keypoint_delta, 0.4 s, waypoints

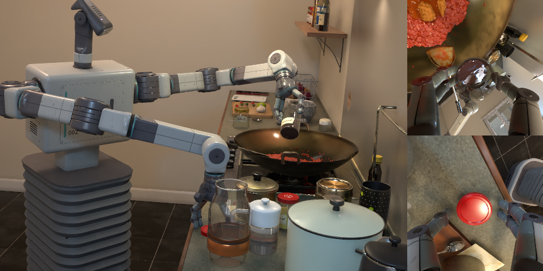R 51 689 1504, -1 100 0, -81 -1 58, 82, tips 0 -50 145, 12 49 147, -12 49 147. L 334 432 1927, 14 72 -68, 66 -58 -47, 57, tips 0 37 145, 12 -36 146, -12 -37 147. Camera 701, 1 26 97, 100 -4 0

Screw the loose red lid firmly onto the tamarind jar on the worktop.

R500501500503499497496499503t500500500i500499500m500499500 L499499499490508507509492493t500475493i500520496m500521496
